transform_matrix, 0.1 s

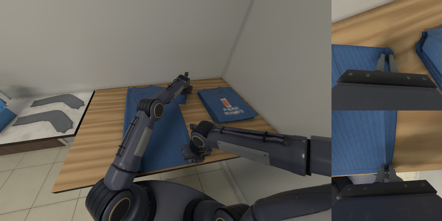R 270 -76 14, 0 1 -100, 35 -94 0, 12. L 787 -18 18, 60 -14 -79, -22 -98 0, 11. Base. Head 10 46. Camera 52 13 555, 68 12 -72, 17 -99 0
right matrix: 0.938 0.348 0.001 0.270 0.348 -0.938 0.005 -0.076 0.002 -0.005 -1.000 0.014; gripper: 0.012
left matrix: 0.768 -0.219 0.601 0.787 -0.170 -0.976 -0.138 -0.018 0.617 0.004 -0.787 0.018; gripper: 0.011
base: 0.000 0.000 0.000
head: 0.173 0.801

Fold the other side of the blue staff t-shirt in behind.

right matrix: 0.938 0.348 0.000 0.268 0.348 -0.938 0.000 -0.074 0.000 0.000 -1.000 0.012; gripper: 0.010
left matrix: 0.768 -0.219 0.601 0.787 -0.173 -0.976 -0.134 -0.015 0.616 -0.002 -0.788 0.016; gripper: 0.008
